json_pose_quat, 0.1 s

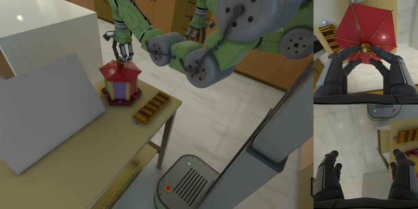R 434 -260 1064, 0 0 -100, 0 100 0, 126, tips 18 -74 147, 18 74 147, -18 74 147, -18 -74 147. L 598 108 1024, 0 0 -100, 99 -14 0, 26, tips 18 20 147, 18 -21 147, -18 -17 146, -18 17 147. Base. Camera -18 605 1480, 43 -58 -69, -74 -67 10
{"right": {"position": [0.434, -0.260, 1.064], "rotation": [0.001, 0.000, -1.000, 0.000], "gripper": 0.126, "thumb": [0.018, -0.074, 0.147], "index": [0.018, 0.074, 0.147], "middle": [-0.018, 0.074, 0.147], "ring": [-0.018, -0.074, 0.147]}, "left": {"position": [0.598, 0.108, 1.024], "rotation": [0.001, -0.754, -0.656, 0.001], "gripper": 0.026, "thumb": [0.018, 0.020, 0.147], "index": [0.018, -0.021, 0.147], "middle": [-0.018, -0.017, 0.146], "ring": [-0.018, 0.017, 0.147]}, "base": [0.000, 0.000, 0.000]}

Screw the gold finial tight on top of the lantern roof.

{"right": {"rotation": [0.000, 0.000, -1.000, 0.000]}, "left": {"position": [0.598, 0.107, 1.023], "rotation": [0.002, -0.754, -0.656, 0.002], "gripper": 0.008, "thumb": [0.018, 0.004, 0.141], "index": [0.018, 0.000, 0.139], "middle": [-0.018, -0.001, 0.139], "ring": [-0.018, 0.000, 0.140]}}
